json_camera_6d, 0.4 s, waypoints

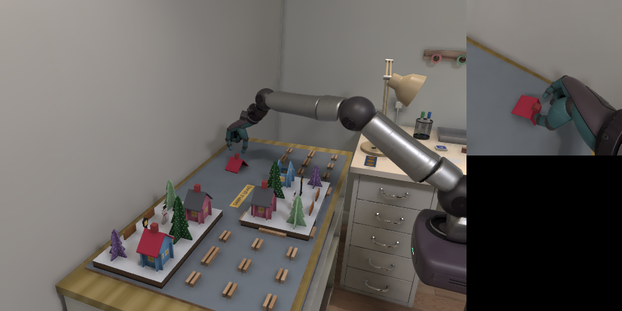R 14 -26 1436, 1 92 39, -82 -22 52, 25, tips 15 19 124, 15 75 126, 7 43 74, -10 40 66, -21 39 59. Base. Camera 631, 0 -92 -39
{"arm": {"position": [0.014, -0.026, 1.436], "rotation": [-0.567, 0.326, -0.757, -0.824, -0.216, 0.524], "gripper": 0.025, "thumb": [0.015, 0.019, 0.124], "index": [0.015, 0.075, 0.126], "middle": [0.007, 0.043, 0.074], "ring": [-0.010, 0.040, 0.066], "little": [-0.021, 0.039, 0.059]}, "base": [0.000, 0.000, 0.000]}

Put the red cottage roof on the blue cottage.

{"arm": {"position": [0.013, -0.019, 1.438], "rotation": [-0.567, 0.326, -0.756, -0.824, -0.216, 0.524], "gripper": 0.021, "thumb": [0.015, 0.023, 0.124], "index": [0.015, 0.069, 0.126], "middle": [0.007, 0.043, 0.073], "ring": [-0.010, 0.040, 0.066], "little": [-0.021, 0.039, 0.059]}, "base": [0.000, 0.000, 0.000]}
